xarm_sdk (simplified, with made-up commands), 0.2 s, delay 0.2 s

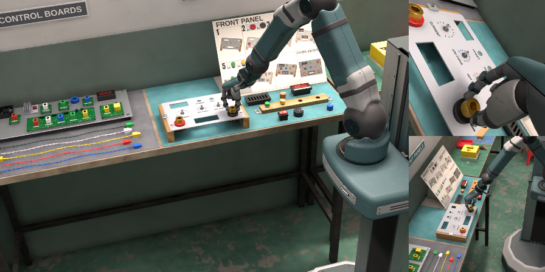R 300 -478 79, 1 1 -100, 41 -91 0, 1, tips 2 36 124, 27 60 125, 7 45 69. Base. Camera 742 1170 1117, -16 -81 -56, -97 24 -6
arm.set_servo_cartesian([299.9, -478.3, 78.9, -179.7, -0.4, 24.3])
arm.set_gripper_position(11)
arm.move_thumb(1.6, 36.4, 124.1)
arm.move_index(27.3, 60.3, 125.4)
arm.move_middle(6.7, 45.0, 69.2)
base.move(0.0, 0.0, 0.0)

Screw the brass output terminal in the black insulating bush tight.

arm.set_servo_cartesian([299.5, -478.6, 78.7, -179.7, -0.4, 24.3])
arm.set_gripper_position(0)
arm.move_thumb(16.0, 45.2, 121.3)
arm.move_index(19.6, 50.7, 121.6)
arm.move_middle(6.7, 45.0, 68.4)
